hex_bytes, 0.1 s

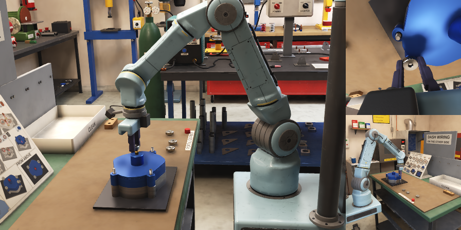R -124 459 1191, 0 100 0, -30 0 -95, 27. Base. Camera 563, -1 30 95, 100 3 0

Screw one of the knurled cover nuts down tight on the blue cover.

8008008008007FF80C69C800800800
